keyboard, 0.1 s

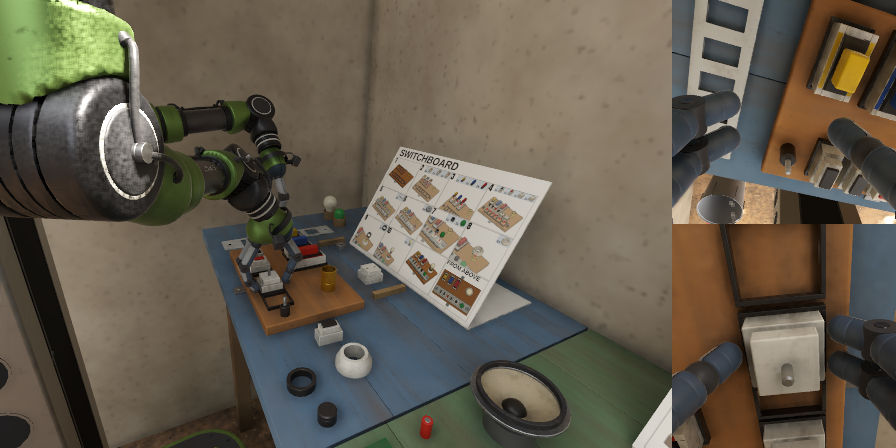R -123 364 614, -3 100 -2, -89 -4 -45, 49, tips 0 -33 145, 12 33 146, -12 33 146. L -152 289 843, 0 100 0, 61 0 -79, 51, tips 0 35 145, 12 -33 147, -12 -33 147. Base. Camera 1226, 1 36 93, 100 -3 0

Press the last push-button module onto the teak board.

R> r7 z2 thumb 0 -1 1
